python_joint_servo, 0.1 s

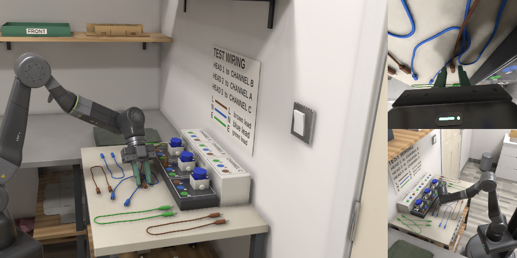R joints 22 30 89 -38 68 110, 429 -346 20, -25 -52 -82, 90 -43 0, 27. Torso joints 258. Base. Camera -481 -1269 636, 75 59 -31, 63 -78 4
arm.servo_j([0.391, 0.516, 1.561, -0.663, 1.190, 1.922])
arm.gripper.move(0.027)
torso.move(0.258)
base.move(0.000, 0.000, 0.000)

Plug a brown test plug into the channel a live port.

arm.servo_j([0.391, 0.516, 1.560, -0.662, 1.191, 1.921])
arm.gripper.move(0.000)
